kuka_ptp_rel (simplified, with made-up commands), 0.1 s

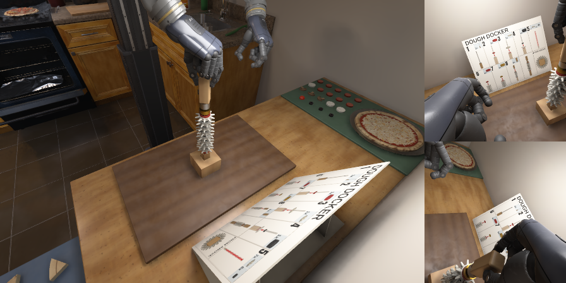R joints 30 91 -91 93 77 -54 25, 521 -10 355, 0 1 -100, 73 69 0, 11, tips 15 29 124, 16 64 125, 7 45 63, -10 43 56, -22 42 51. L joints 79 80 -100 120 63 -45 56, 440 192 316, 0 -41 -91, -100 0 0, 30, tips 16 -16 107, 16 -78 108, 6 -44 74, -10 -40 66, -22 -39 59. Torso joints 741. Base. Camera 878 -225 584, -57 39 -72, 55 84 2

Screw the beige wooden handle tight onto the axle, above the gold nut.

R: PTP_REL {A1 -1.82, A2 1.08, A3 -0.80, A4 1.51, A5 -5.65, A6 -3.91, A7 12.84}
R: GRIP(0.0)
L: PTP_REL {A1 0.03, A2 0.01, A3 0.00, A4 -0.01, A5 0.04, A6 0.03, A7 -0.05}
